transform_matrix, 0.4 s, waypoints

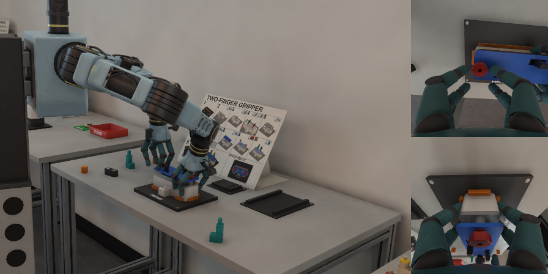R 407 -190 869, -10 33 -94, -95 -30 0, 52, tips 18 -33 131, 19 35 131, -19 35 131, -19 -33 131. L 349 -70 918, 0 0 -100, 37 -93 0, 34, tips 18 25 131, 19 -25 131, -19 -25 131, -19 25 131. Base. Camera -195 -1597 1422, 41 88 -25, 91 -42 4
right matrix: 0.282 -0.954 -0.102 0.407 -0.897 -0.300 0.326 -0.190 -0.342 0.000 -0.940 0.869; gripper: 0.052; thumb: 0.018 -0.033 0.131; index: 0.019 0.035 0.131; middle: -0.019 0.035 0.131; ring: -0.019 -0.033 0.131
left matrix: 0.929 0.369 -0.001 0.349 0.369 -0.929 0.003 -0.070 0.001 -0.003 -1.000 0.918; gripper: 0.034; thumb: 0.018 0.025 0.131; index: 0.019 -0.025 0.131; middle: -0.019 -0.025 0.131; ring: -0.019 0.025 0.131
base: 0.000 0.000 0.000

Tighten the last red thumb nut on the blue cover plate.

right matrix: 0.297 -0.949 -0.104 0.408 -0.894 -0.314 0.320 -0.190 -0.337 -0.002 -0.942 0.869; gripper: 0.037; thumb: 0.018 -0.014 0.127; index: 0.020 0.004 0.122; middle: -0.018 0.004 0.122; ring: -0.018 -0.003 0.122
left matrix: 0.960 0.278 0.006 0.349 0.278 -0.961 0.001 -0.068 0.006 0.000 -1.000 0.917; gripper: 0.018; thumb: 0.018 0.020 0.131; index: 0.019 -0.015 0.131; middle: -0.019 -0.017 0.131; ring: -0.019 0.016 0.131
